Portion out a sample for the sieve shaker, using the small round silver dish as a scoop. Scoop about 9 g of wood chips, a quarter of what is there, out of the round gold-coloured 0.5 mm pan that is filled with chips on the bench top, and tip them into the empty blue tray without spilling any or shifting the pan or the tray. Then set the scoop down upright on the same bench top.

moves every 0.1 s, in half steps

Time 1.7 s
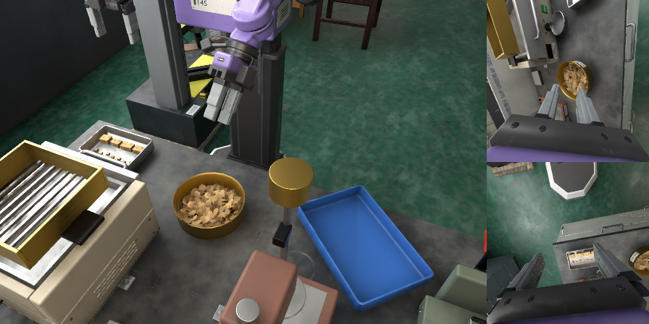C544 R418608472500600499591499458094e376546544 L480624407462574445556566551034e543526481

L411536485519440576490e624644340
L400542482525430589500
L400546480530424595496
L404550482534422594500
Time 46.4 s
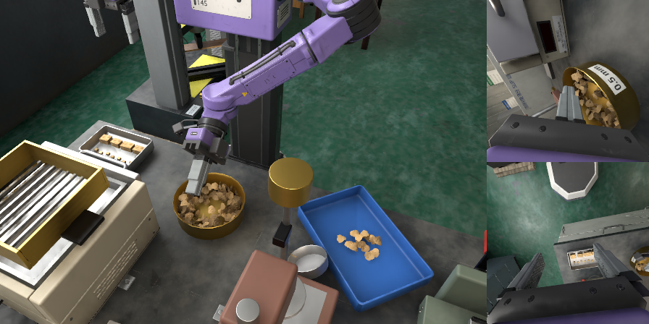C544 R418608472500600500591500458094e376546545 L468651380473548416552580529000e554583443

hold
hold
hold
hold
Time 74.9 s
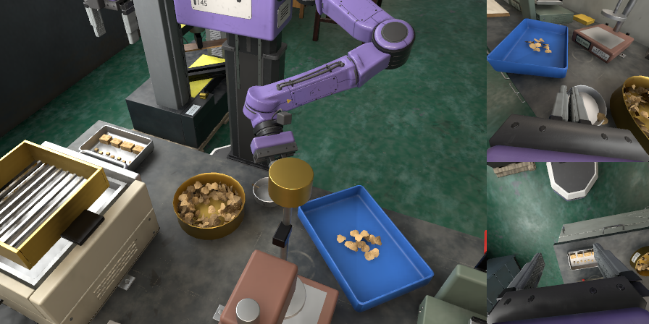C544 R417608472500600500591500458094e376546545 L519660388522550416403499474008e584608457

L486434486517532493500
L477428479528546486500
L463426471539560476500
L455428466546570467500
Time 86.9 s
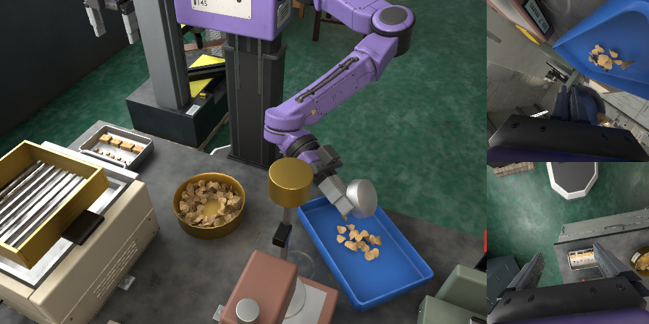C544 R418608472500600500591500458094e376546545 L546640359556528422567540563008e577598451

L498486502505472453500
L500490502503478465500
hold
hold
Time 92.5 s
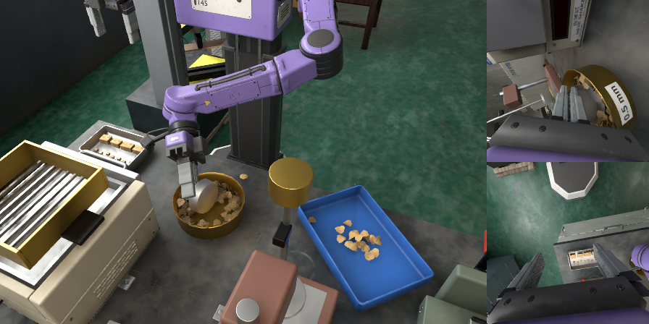C544 R418608472500600500591500458094e376546545 L467651377514546412531582548006e539605443

L486506504
L491498507494500511500
L498488512470504529500
L502486512465504538500
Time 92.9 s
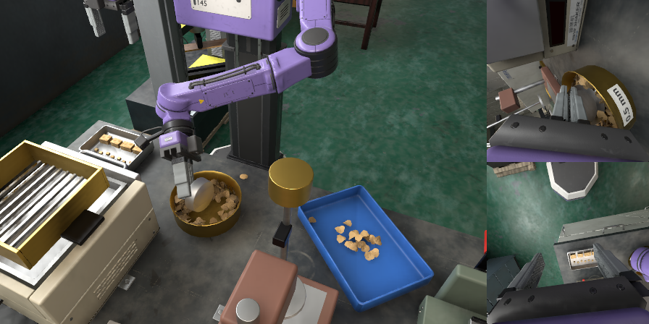C544 R417608472500600500591500458094e376546545 L466651378514548413530581550006e538605443

L501490508479504533500
L500502500512500514500e521510503
L497512492542500498500
L497514490554502494500
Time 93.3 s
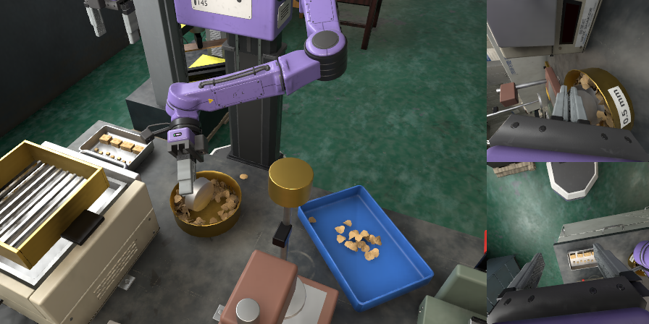C544 R418608472500600500591500458094e376546545 L466650379507545411520587545006e542607443

L497510494549502501500
L502500500517500522500
L509490503487496538500
L513484504473492549500
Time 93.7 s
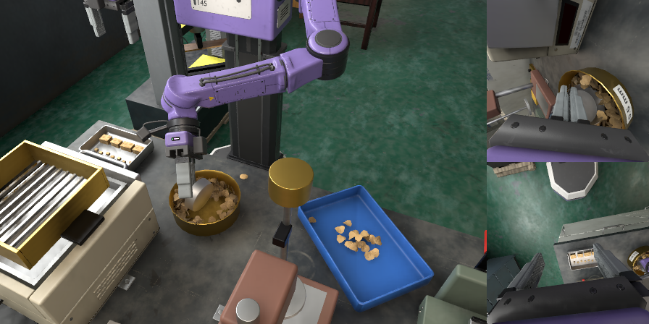C544 R417608472500600500591500458094e376546545 L466651378504562421516577562006e544607443

L514486502479492550500
L510496497508498537500
L506506489540506522500e529506506
L504514485562518511500
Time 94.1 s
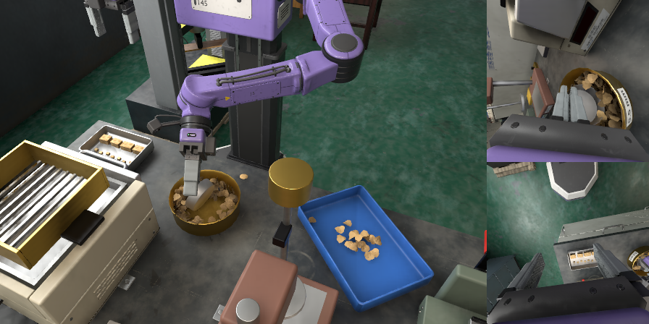C544 R418608472500600500591500458094e376546545 L468650378493560421498580561006e552609444

L502516486572524510500
L504512489564522523500
L509508491550514537500
L517502489536502553500
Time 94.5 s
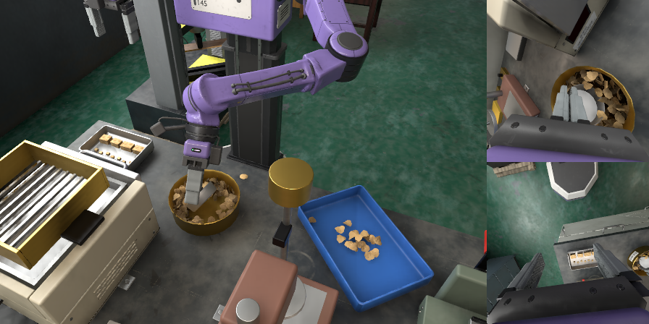C544 R417608472500600500591500458094e376546545 L468653375480582447500554584006e554609444

L524498486529492560500
L528492484530488564500e555540528
L530490481534490566500e549536527
L530488481540494567500e542522522
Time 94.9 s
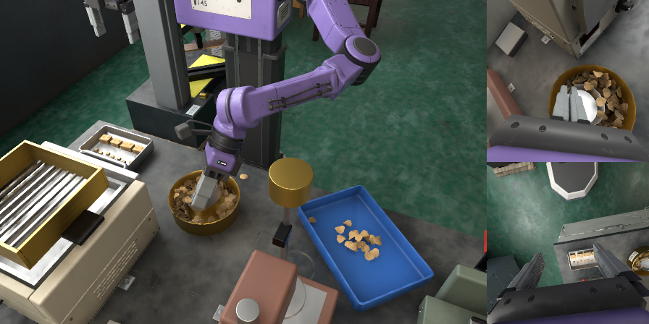C544 R418608472500600500591500458094e376546545 L472652373455580460482535592006e562614448

L529484479543498569500e535506515
L524478482542500567500e522502509
L520474487542500563500e513500506
L511476492534500552500e507500503
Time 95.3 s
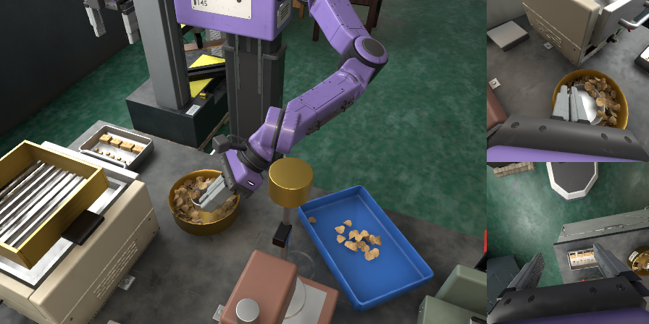C544 R418608472500600500591500458094e376546545 L476650371429567477473505596006e566615450

L506482497526500539500e504496501
hold
L500494500508500511500
hold
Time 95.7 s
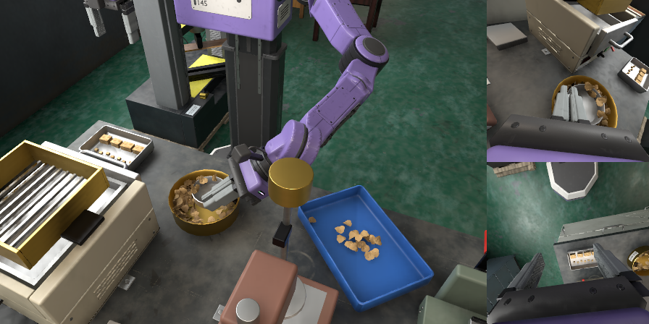C544 R418608472500600500591500458094e376546545 L477648370419557483474490596006e566615450

L500498500500500502500
hold
hold
hold
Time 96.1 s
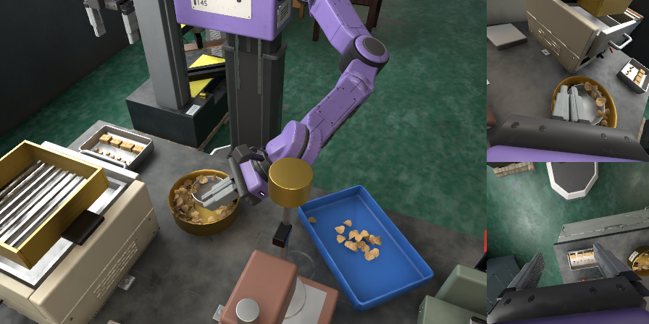C544 R418608472500600500591500458094e376546545 L477647370419556484474490596006e566615450

L508498499500496500500
L519498495500492500500
L541496490500486500500
L562494483500480500500
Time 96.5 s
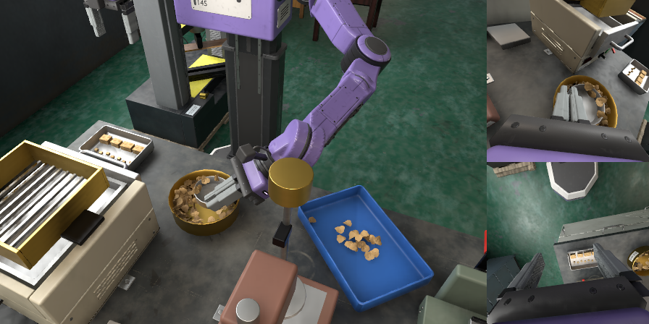C544 R417608472500600500591500458094e376546545 L479647369419556481471490595006e568614451

L588492477500476500500
L605490470500472498500e565472527
L620490464499472496500
L631492458497472492500
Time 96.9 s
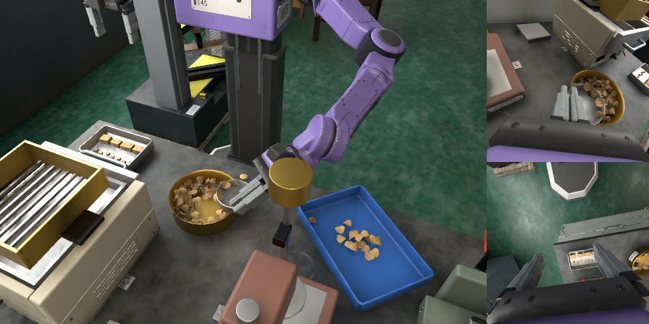C544 R418608472500600500591500458094e376546545 L491646366422556472459490591006e578611454

L643494453497474490500
L650496449496476486500
L654496447496478484500
L656496447496480484500
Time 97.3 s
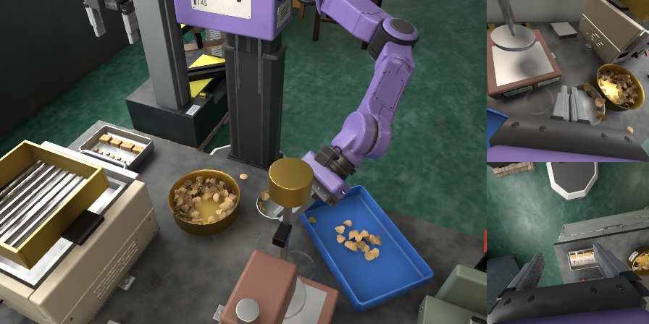C544 R418608472500600500591500458094e376546545 L516645357431560459446495584006e585607458

L656496445495480482500
L656496445495480482500
L656498447495480482500
L654496447497480482500
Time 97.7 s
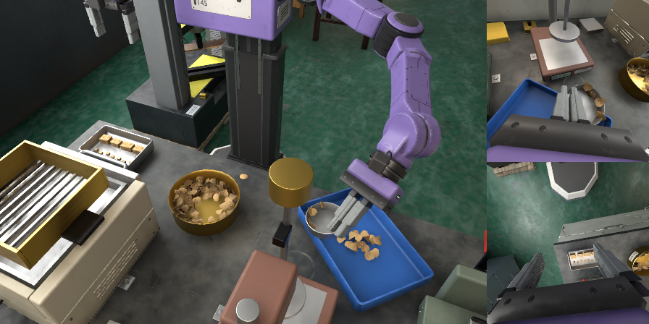C544 R418608472500600500591500458094e376546545 L540645348442565451437502578006e586604458

L642496451496482476500
L625492455495486468500
L596488466493494454500
L565484474493500440500
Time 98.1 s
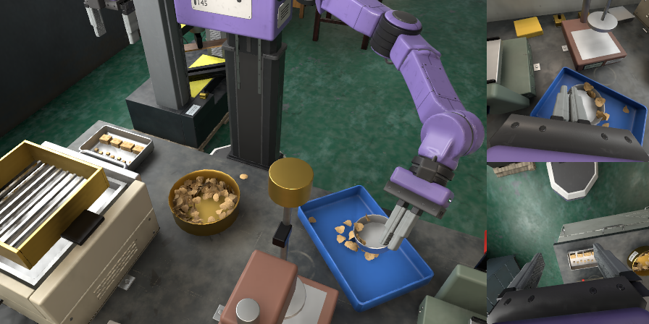C544 R418608472500600500591500458094e376546545 L561644341455571445432514572006e583601455

L532482483491506425500
L511480490487512415500e502478500
L495482495484514407500
L490486498482516406500
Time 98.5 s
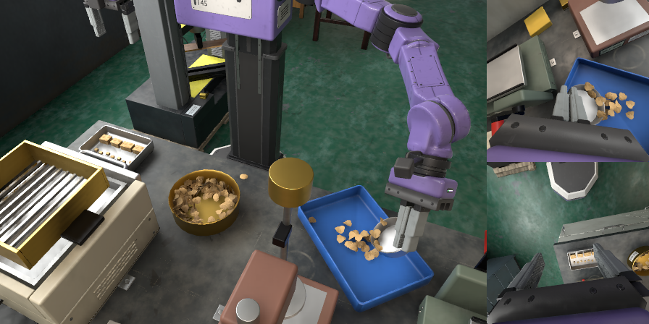C544 R418608472500600500591500458094e376546545 L565642339484580442448543574006e583598454

L484492498480518406500
L480498499480518406500
L476502502478520408500
L472504502479520410500
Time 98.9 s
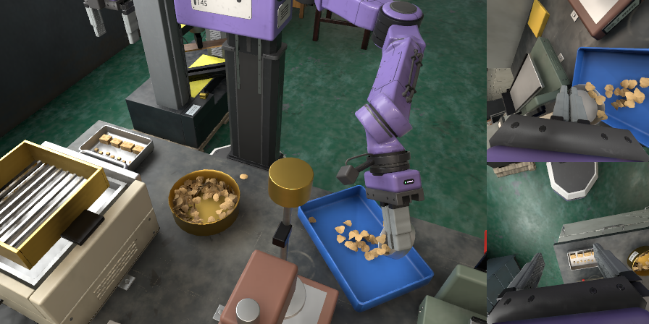C544 R418608472500600500591500458094e376546545 L562641339518573434484568571006e582596454

L468506505481520412500
L467504507483520414500e476510485
L467502509487516415500e467514481
L467498507492510416500
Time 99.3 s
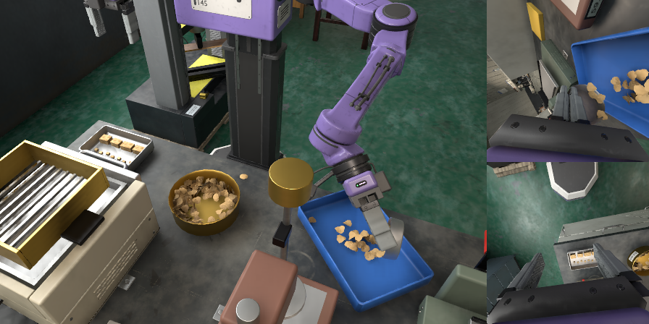C544 R418608472500600500591500458094e376546545 L558642340537555425520574564006e579597452

L473492506500502419500
L478486503508492420500
L484480502517480423500
L488476502519470426500
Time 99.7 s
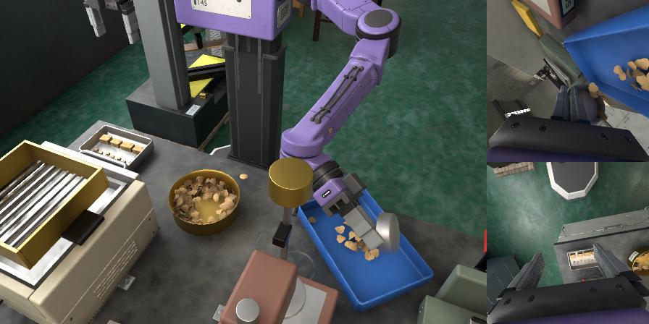C544 R418608472500600500591500458094e376546545 L554641341556535425550558564006e568598447

L492474501518466433500
L494474503516466441500
L496478503512472456500
L499484504507478469500
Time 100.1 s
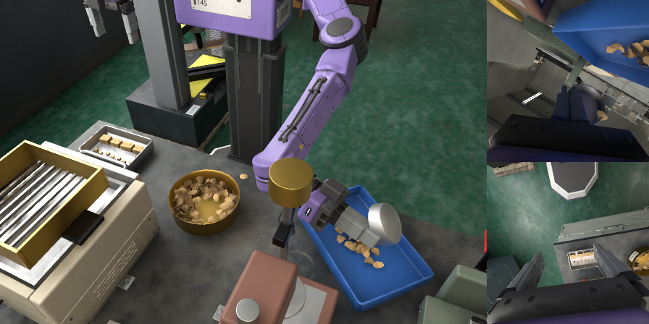C544 R417608472500600500591500458094e376546545 L553637341578515440554530578006e549600442

hold
hold
hold
hold
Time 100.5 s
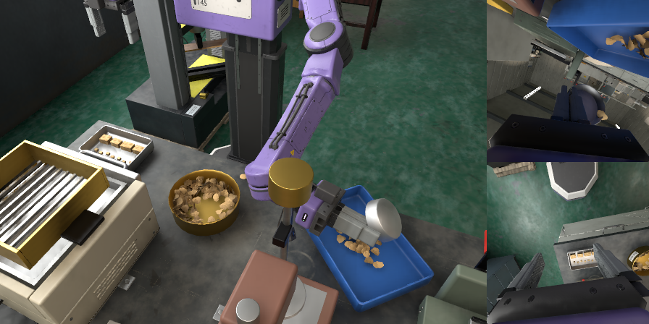C544 R418608472500600500591500458094e376546545 L553636341583510444552525582006e543601442

hold
hold
L498498498499506508500
L498494498497512521500
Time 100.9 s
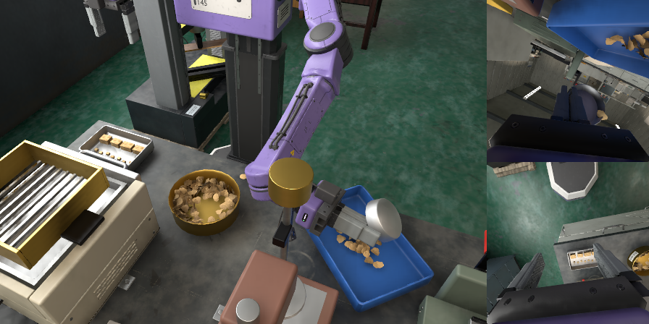C544 R418608472500600500591500458094e376546545 L553636341582510444552525581006e543601442

L496490499492524544500
L494488503489532564500e639460524
L495484505486534583500e653470538
L497478505488530595500
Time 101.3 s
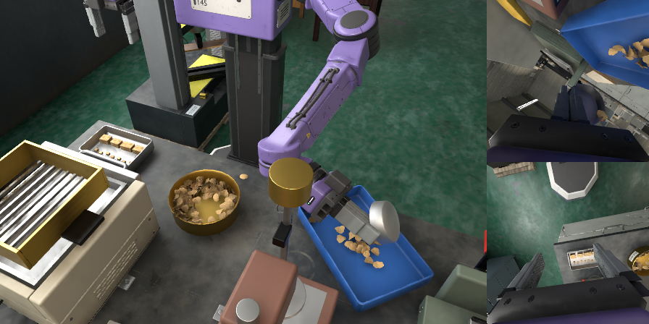C544 R417608472500600500591500458094e376546545 L552635341568529433553543573006e561595444

L498478502499520601500
L498480502511512600500
L481488507521508588500
L458496514522508569500
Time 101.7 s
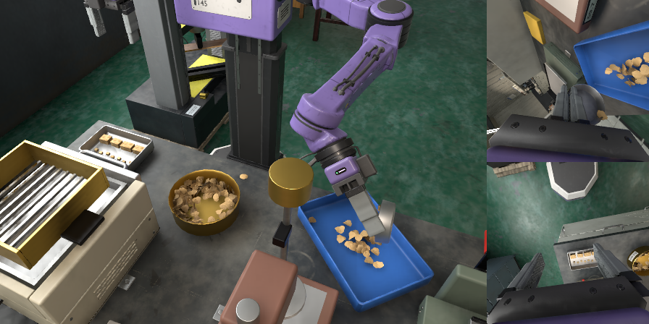C544 R418608472500600500591500458094e376546545 L552633342539559430531564571006e576593450

L419502528518510542500
L387506541511512517500
L360506551504514499500e469502484
L349508557501516490500e456502476
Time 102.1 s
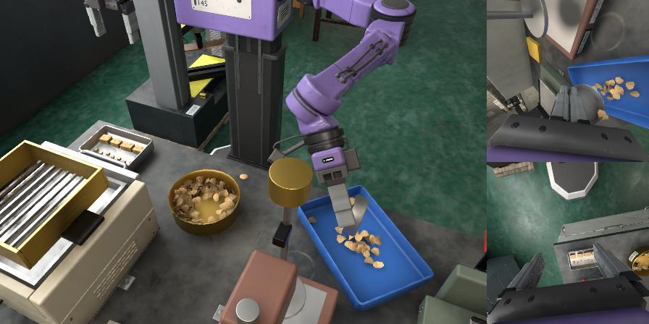C544 R418608472500600500591500458094e376546545 L538633347525570433525563574006e576592450

L345508557498516486500e446502474
L345508557498516484500e435498471
L345508559496516484500e427496470
L345510559496516484500e419496472
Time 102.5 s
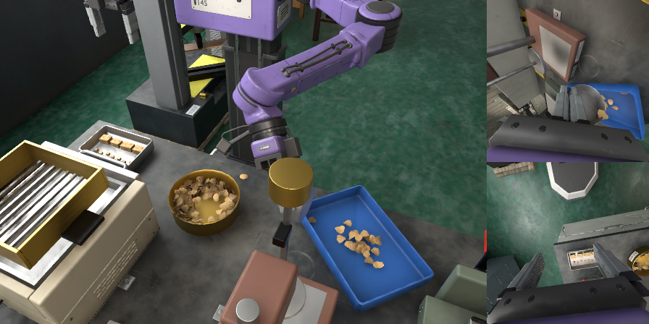C544 R418608472500600500591500458094e376546545 L514635356524567430536561571006e567592446

L351512559496514486500e411498473
L359516555496514486500e412500479
L368520552496512486500e406502482
L376522547496512488500
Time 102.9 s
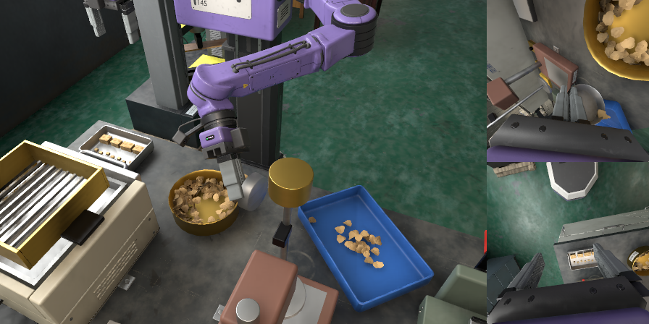C544 R417608472500600500591500458094e376546545 L494636364523564427544560567006e553592442

L387528543496512488500
L400532537497512490500
L429542527
L458550514497506496500
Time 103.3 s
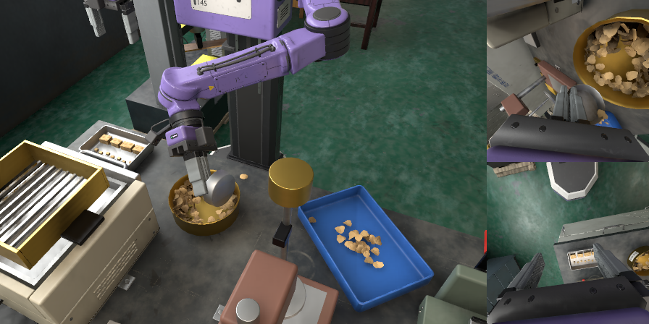C544 R417608472500600500591500458094e376546545 L475641371523561424552558562006e540593441

L490550498
L512542484
L525526476
L531516475
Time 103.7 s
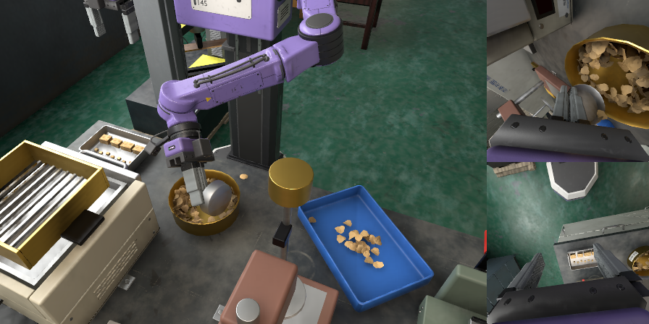C544 R418608472500600500591500458094e376546545 L475648370522560423554558561006e539597441

L527506476
L525502480e518510501
L520500483
L516500487
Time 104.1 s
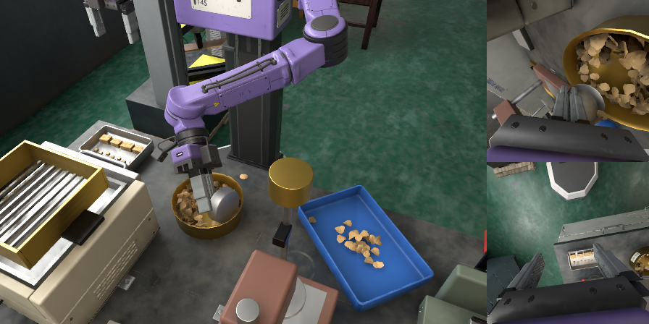C544 R417608472500600500591500458094e376546545 L478649367522560423554558561006e541598442

hold
hold
L495498505
L486498512498500498500
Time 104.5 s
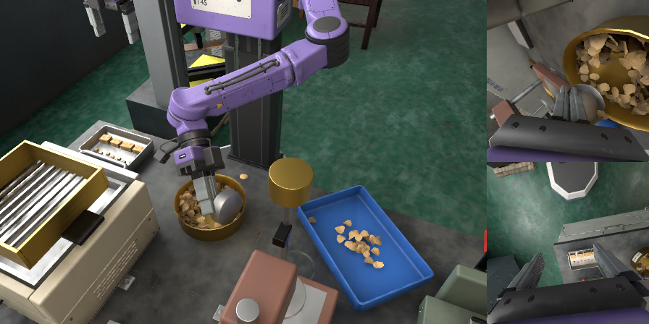C544 R418608472500600500591500458094e376546545 L480649365522560423554558561006e542598442

L471496524
L461494534
L461494534500500498500
L468496527500500498500
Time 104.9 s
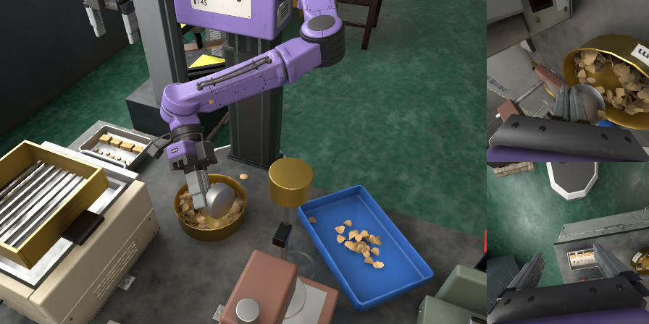C544 R418608472500600500591500458094e376546545 L475649370522559423554559560006e539597442

L480498517
hold
hold
hold
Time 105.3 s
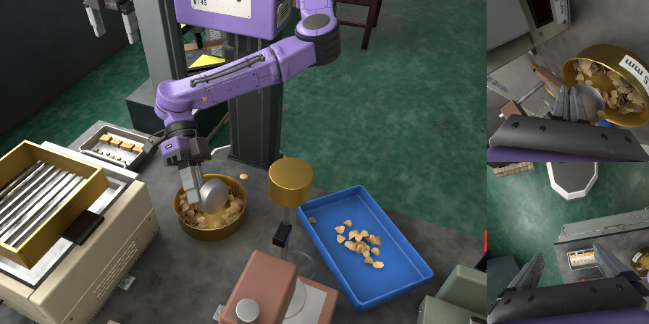C544 R418608472500600500591500458094e376546545 L472648372523559423554558560006e537597442

hold
L498502502498500498500
L497506505495500497500
L495516507494502499500
L493522507495504505500
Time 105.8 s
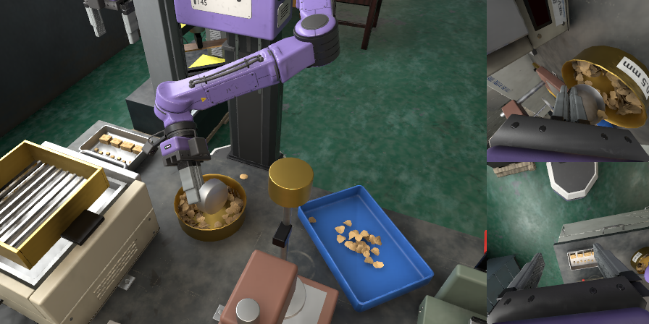C544 R418608472500600500591500458094e376546545 L472649372523558422555558560006e536597442

L489524510494506517500
L486516514490506530500
L485504520478508542500
L487492522467508549500e559534505
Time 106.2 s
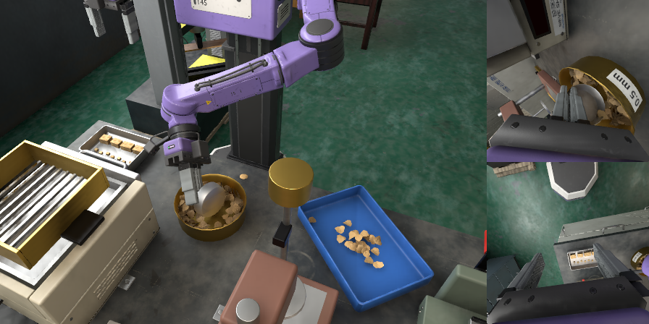C544 R417608472500600500591500458094e376546545 L470652374514556418549568555006e540600442

L489486522465508548500
L491486520469506537500
L490496512492502513500
L489506506517498489500
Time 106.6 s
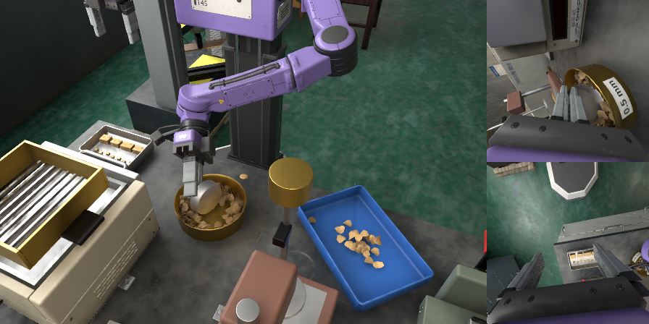C544 R418608472500600500591500458094e376546545 L469650377501544410535584542006e548604443

L488510502529498479500
L488508502526498482500
L493500507505500503500
L498490510481502525500
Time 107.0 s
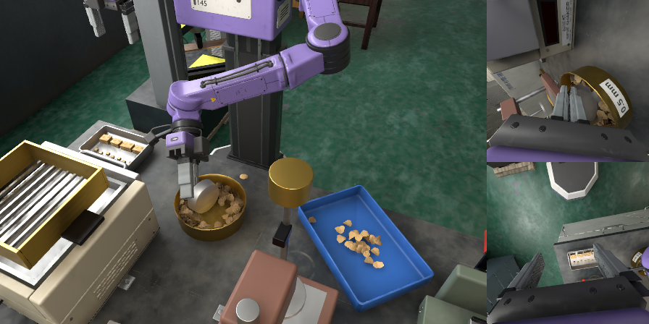C544 R417608472500600500591500458094e376546545 L467652377505554416541576551006e543602442

L504486512468502541500
L504486512466502543500
L501494506488500526500
L496502501515500504500e504504501
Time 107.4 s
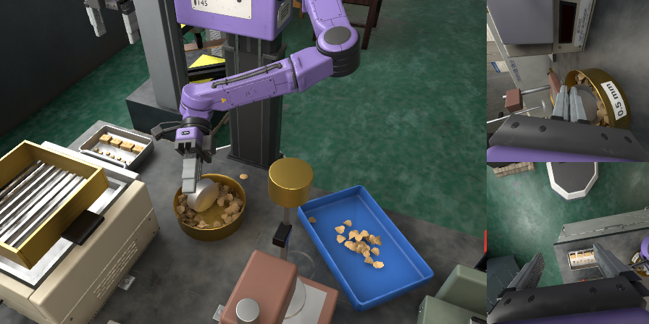C544 R418608472500600500591500458094e376546545 L467650379495541409524589539006e549604443

L491510495540502482500
L491516493553502474500
L493512497544504485500
L498502500527502504500
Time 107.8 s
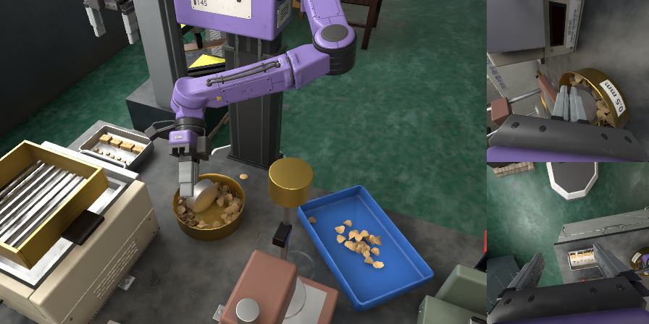C544 R418608472500600500591500458094e376546545 L466651378499557418532578554006e546603442

L505492503499498533500
L513484504481492551500
L516482502478490556500
L514486500489492548500
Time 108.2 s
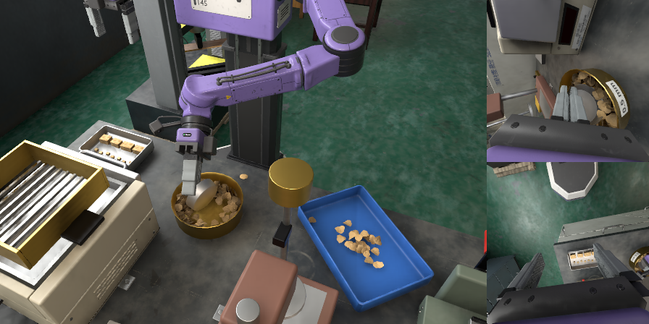C544 R418608472500600500591500458094e376546545 L468650378490556418515582555006e553605444

L507496493514500528500
L502508490542508508500e512496502
L498514486560518495500e493486495
L496516488569524490500e481484493
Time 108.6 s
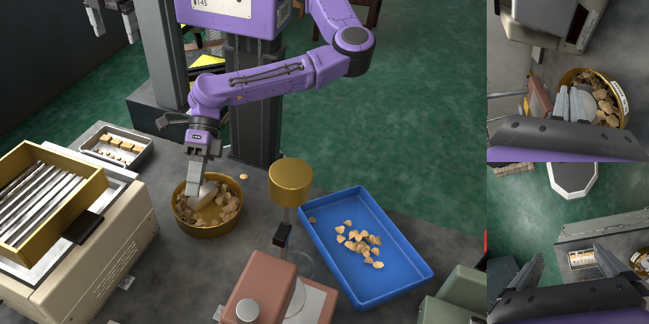C544 R418608472500600500591500458094e376546545 L469651377483566427508575566006e557605444

L499512492563524503500e489490496
L501506492553516518500
L509502491540504537500
L516500487531494548500
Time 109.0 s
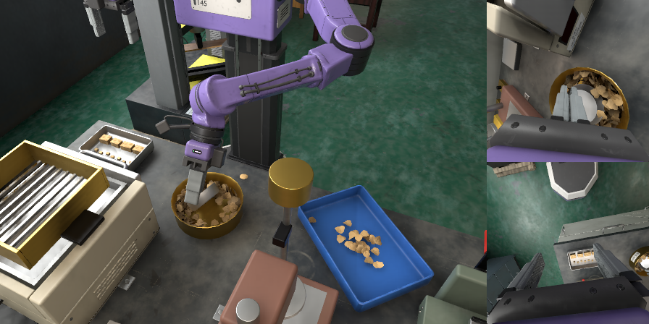C544 R417608472500600500591500458094e376546545 L468652376476583450514554583006e556605444

L522498485530488554500
L526496482532486554500
L527494480537486555500
L527490480540488555500
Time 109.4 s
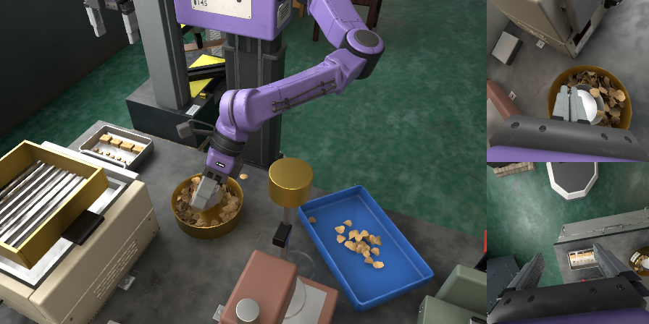C544 R418608472500600500591500458094e376546545 L472652373453581464494538592006e562609447

L527488480542488554500
L526484482542486554500
L520482485542486554500
L517480489538486551500
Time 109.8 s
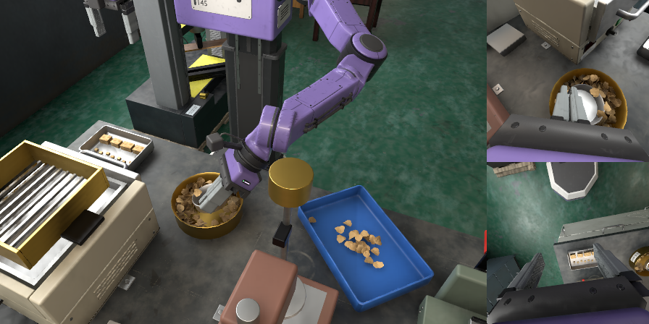C544 R418608472500600500591500458094e376546545 L476650370433571478480512597006e565612448

L509482495530488542500
L506484497523490531500
L502490500513494520500
hold
